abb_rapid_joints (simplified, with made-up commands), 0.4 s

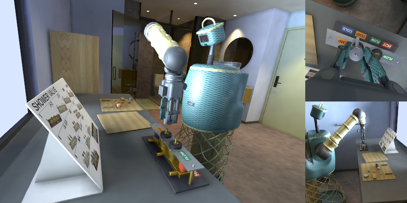R joints 132 -3 59 87 -42 -69 81, 659 249 152, -1 -1 -100, 22 97 -2, 36. Torso joints 495. Base. Camera 1075 663 364, -60 -76 -25, -80 60 9
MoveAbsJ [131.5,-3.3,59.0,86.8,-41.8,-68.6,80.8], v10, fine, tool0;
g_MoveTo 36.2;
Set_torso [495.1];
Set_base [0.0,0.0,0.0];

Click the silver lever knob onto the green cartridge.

MoveAbsJ [129.6,-12.1,57.5,74.3,-37.7,-70.5,89.7], v300, fine, tool0;
g_MoveTo 28.1;
